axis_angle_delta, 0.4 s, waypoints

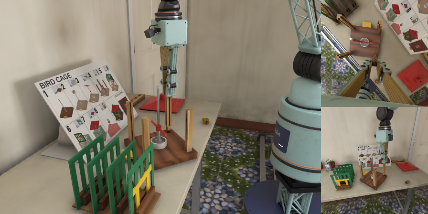R 689 165 200, 0 0 -100, 35 -93 0, 17. Base. Camera 767 1032 475, -5 -93 -37, -100 6 -1

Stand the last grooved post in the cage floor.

position: 0.0 -0.1 -0.4; rotation: -0.54 0.34 0.77 0.1; gripper: 0.0
base: 0.0 0.0 0.0
